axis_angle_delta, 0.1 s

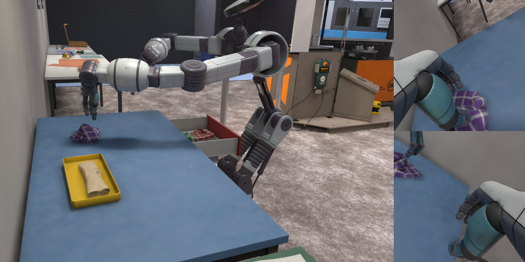R 721 -216 996, 15 0 -99, 99 -1 15, 50, tips 21 23 153, 30 93 154, 6 94 154. L 944 80 960, -1 -1 -100, -15 99 -1, 52, tips 21 -22 154, 30 -94 155, 6 -94 154. Base. Camera 1069 1715 1433, -36 -87 -33, -93 37 4

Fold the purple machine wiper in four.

right position: 0.0 0.0 0.0; rotation: 0.95 0.11 0.29 0.1; gripper: 5.0; thumb: 0.0 0.0 0.0; index: 0.0 0.0 0.0; middle: 0.0 0.0 0.0
left position: 0.0 -0.3 -2.5; rotation: 0.05 -0.06 -1.00 6.5; gripper: 5.2; thumb: 0.0 0.0 0.0; middle: 0.0 0.0 0.0
base: 0.0 0.0 0.0
